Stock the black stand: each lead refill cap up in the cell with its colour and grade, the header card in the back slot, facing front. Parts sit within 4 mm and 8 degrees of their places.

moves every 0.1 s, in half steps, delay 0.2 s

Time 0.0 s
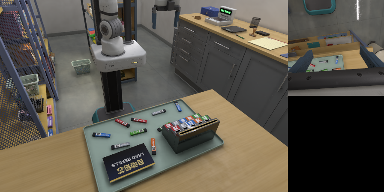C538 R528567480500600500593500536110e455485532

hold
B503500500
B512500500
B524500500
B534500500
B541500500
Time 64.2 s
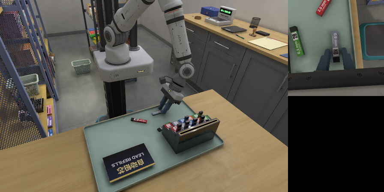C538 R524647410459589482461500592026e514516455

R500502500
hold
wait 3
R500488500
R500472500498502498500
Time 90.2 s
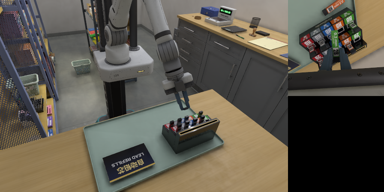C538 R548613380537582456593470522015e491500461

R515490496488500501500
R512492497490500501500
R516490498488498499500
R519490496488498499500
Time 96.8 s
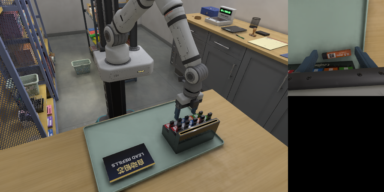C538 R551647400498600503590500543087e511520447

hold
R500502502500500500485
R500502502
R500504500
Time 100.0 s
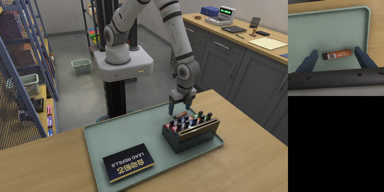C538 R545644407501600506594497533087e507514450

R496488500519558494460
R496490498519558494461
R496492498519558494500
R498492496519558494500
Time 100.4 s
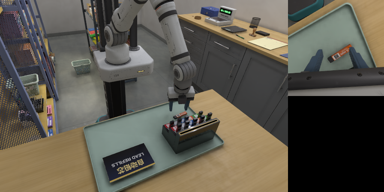C538 R543641407509598517599492492053e503514447

R499492494519558496500
R501492492519558496500
R501494488519558494500
R501496488519558494500
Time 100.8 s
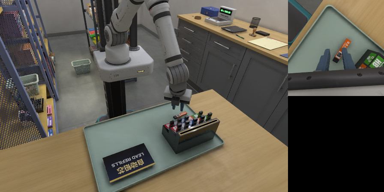C538 R543640406522595524587492451027e499514445

R502498486517552496500
R501500488513544495500
R501506490508532497500
R499510494506520499500
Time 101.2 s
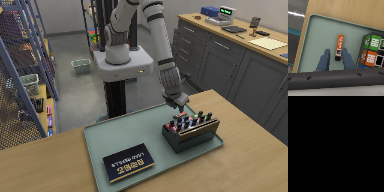C538 R544639403535590525561498421027e495515442

hold
hold
R500500500500500500500
hold
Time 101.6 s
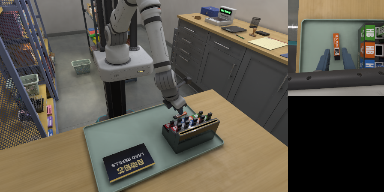C538 R543640402539589523551500414027e495516441

hold
R502508500500502500500
R502520498
R502528498500502500500
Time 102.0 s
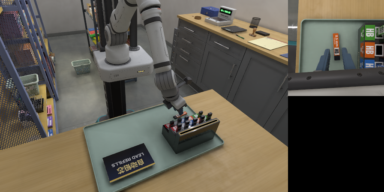C538 R544640402539589523551500414027e495516441

R500528498
R500522500
R500514500
hold
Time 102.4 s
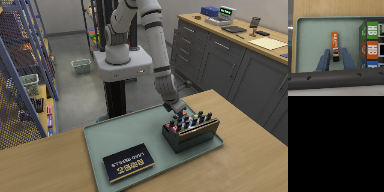C538 R544646402539589523550501413027e497519438

R500502502500500500485
R500502502
hold
R500502500
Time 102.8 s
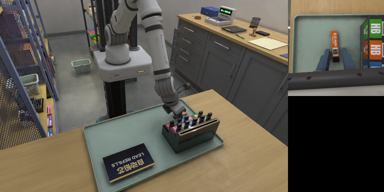C538 R544647402539589523550500413027e497520438

hold
hold
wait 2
R500486500
R500470500496498500500
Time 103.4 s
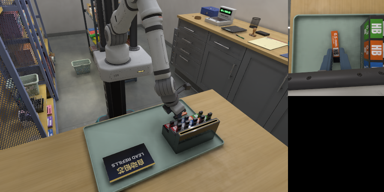C538 R544647402539589523550500413015e497520438

R503450494482488496500
R505438489466476494500
R508436485456466495500
R508442485454462499500
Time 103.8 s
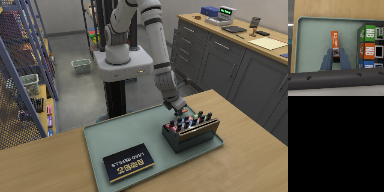C538 R544639400540591515557489418015e495513444

R508450483452460501500
R508454481452460501500
R508456481453460503500
R508456481453460507500
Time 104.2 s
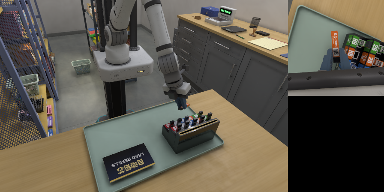C538 R546628397538592495576465445015e493505454

R510456483453460509500
R510456481451462509500
R510456479451466511500
R513456477451474511500
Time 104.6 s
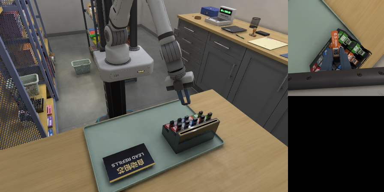C538 R548619393537589474589458483015e491499462

R515454473451484507500
R515456471451494503500
R515464471453492507500
R515478475454486515500
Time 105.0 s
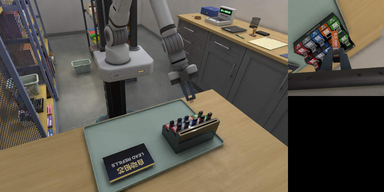C538 R551609387537576446592463511015e491496469

R512500479455478525500
R510520481460474532500
R509548487472476533500
R505568490483480528500
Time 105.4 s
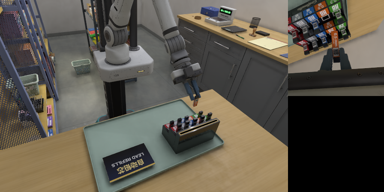C538 R553609383534565432594483531015e495498468

R502562496494488519500
R500542500
R500520502502500504500
hold
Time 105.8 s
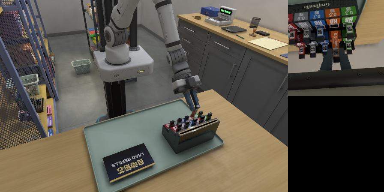C538 R554620382531565430591500540015e502505461

hold
hold
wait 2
R503506494500498500500
R505512489
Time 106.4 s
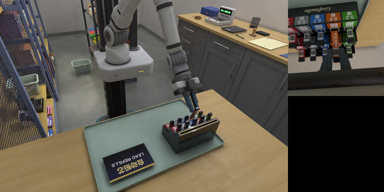C538 R554621382530565431592500540015e503505461

R506514487500498498500
R505512492496498498500
R498514502485500492500
R494520513475500487500
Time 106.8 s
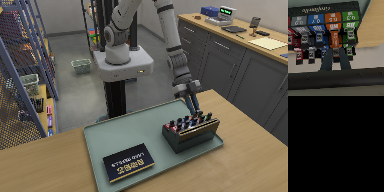C538 R555624380532564430591500542015e504507458

R494526515473500487500
R496530514477500489500
R497528508485500492500
R498522504492500495500
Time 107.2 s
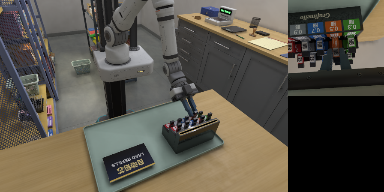C538 R554629382536549421591500541015e510514454

R498510502
R500502502498500500500
R500500500
hold
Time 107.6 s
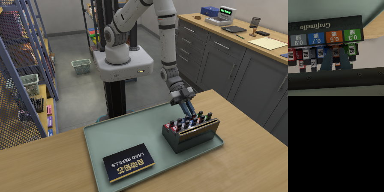C538 R554632383537545419591500541015e513517452

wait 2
R500498500500500500511
hold
R500496500
R500494502
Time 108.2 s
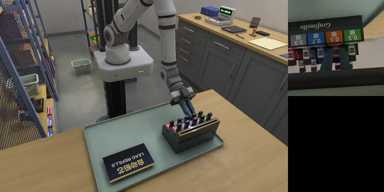C538 R554632383537545419591500541015e513517452

R495488510
R488480519502500500500
R473468523510506497500
R460460520519514490540
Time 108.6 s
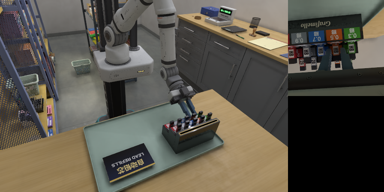C538 R553630384537545419591500541026e511515454

R450462499532524485540
R446472478540530480540
R447480466543534477540
R448486464543536477540
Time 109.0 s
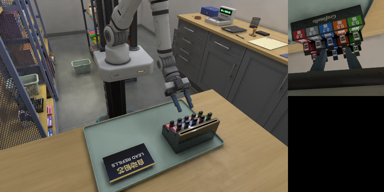C538 R543622385531558424595483526053e500504460

R450486464543534479540
R450486462543532479539
R450490462542526482500
R450492460542518486500
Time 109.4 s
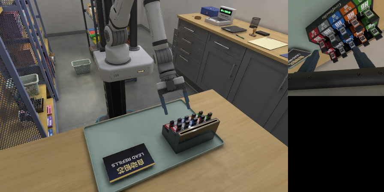C538 R533619377525574438593464495089e490500460

R450494460542516486500
R450494460542518484500
R452496463542522481500
R456496463545526477500
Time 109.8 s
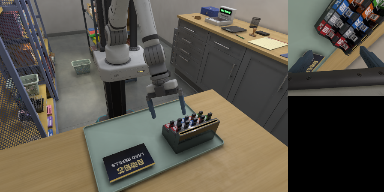C538 R521617368528588461585459468110e483501455

R458498463545528477500
R458500461547530475500
R460502461547528475500
R460504461547526475500
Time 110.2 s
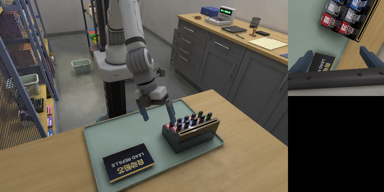C538 R512617360539591484568460438110e476507444

R460506461547524473500
R458510461549522473500
R458516457549518473500
R458522457547514473500
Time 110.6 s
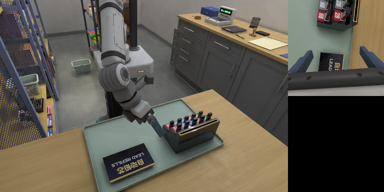C538 R505618353553585504551472419110e468520430

R460534459545508475500
R462548464541506476500
R471564471532502481500
R480570480523500488500
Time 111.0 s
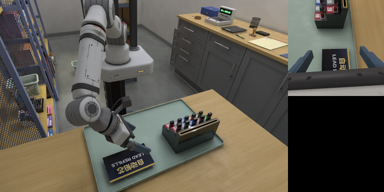C538 R496625345568569525542492410110e460544414

R489556491513500493500
R496538498506500497500
R500518500
hold
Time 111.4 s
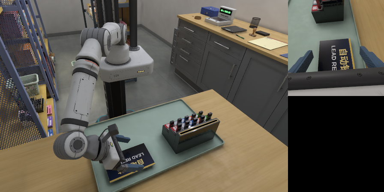C538 R493636342572562533542500409110e457563408

hold
hold
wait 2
R498502504
R495508506
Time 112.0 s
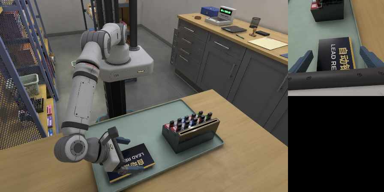C538 R493637342572562533542500409110e457564407

R496514504
R498520502
R500526500
R500530500
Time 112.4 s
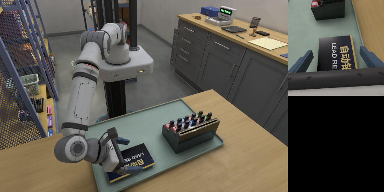C538 R492641343572562533542500409110e457565407

R500526500
R500516500
R500508502
R500504502500502500486
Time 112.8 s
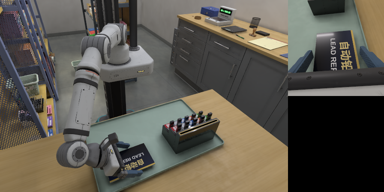C538 R492645342572562533542500409110e457568406

R500502500
R498502500
hold
hold
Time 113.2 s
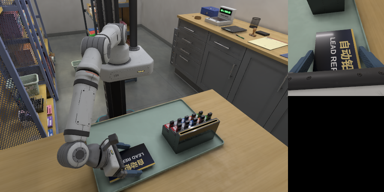C538 R492646342572561532541500409100e457568406

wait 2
R500488500
R502470500498498502500
R510436505494494501500
R521410512490488503500
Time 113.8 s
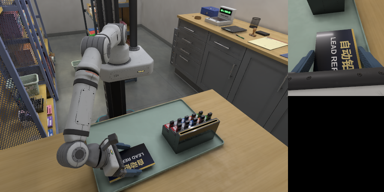C538 R493642342571562532542500409099e457566407

R538400522483478506500
R553408530477468510500
R563420533470460513500
R565432533468458513500
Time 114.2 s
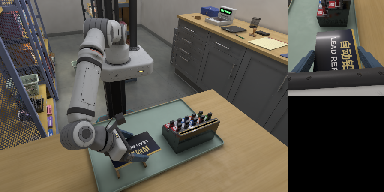C538 R501623347562570535557490419099e463549412

R567442531466458512500
R569450528466456512500
R572454524466456512500
R572458522466456512500
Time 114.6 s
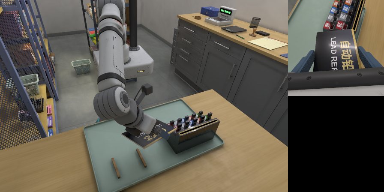C538 R514613353546582533578481440099e475534420

R570462520464456512500
R573466516464456514500
R575470512464456514500
R577472510464456512500
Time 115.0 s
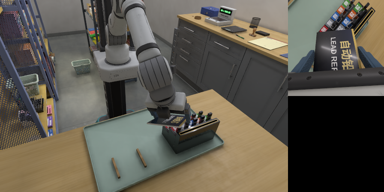C538 R531604357526594521595479477099e486525429

R580476509464456512500
R580478507464456512500
R584486503464456512500
R582496503464456512500
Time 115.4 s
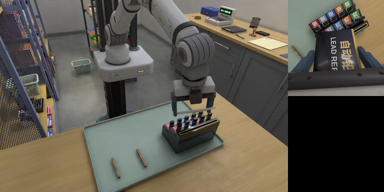C538 R547599358513599503598487513099e497521437

R576514502469462511500
R564530503475468509500
R538536500485480506500
R516530500492492503500
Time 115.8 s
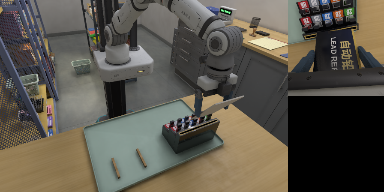C538 R561602359507599486593499538099e506522442

R502518500
hold
hold
hold
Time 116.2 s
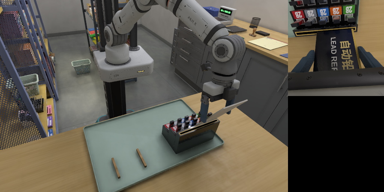C538 R563606359506598483591502541099e508523442

hold
R498504498502500498500
R498508496
R498512496
R500510498498500500500
R497506506489500495500
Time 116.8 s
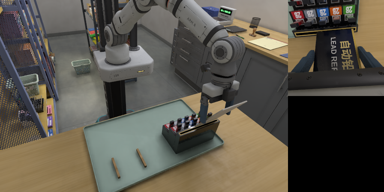C538 R563608358507599484591500541099e508524441

R495500511479500490500
R492496517471500487500
R492498517468500484500
R492504519466500484500
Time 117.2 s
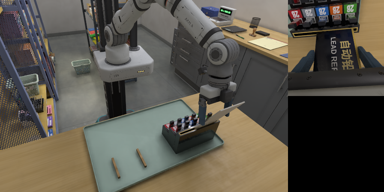C538 R562609360512595471591500541100e505517446

R490506519466500484500
R492512517471498487500
R496516514479498490500
R497520510487500493500
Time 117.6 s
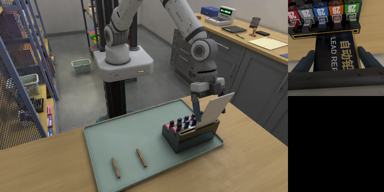C538 R560610363521585451591500540100e501508454

R499516508492500495500
R500510504
hold
hold
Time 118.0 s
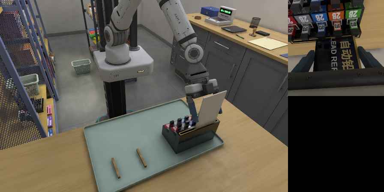C538 R560613364525579444591500541099e502508455

hold
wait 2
R498500502500500500511
hold
hold
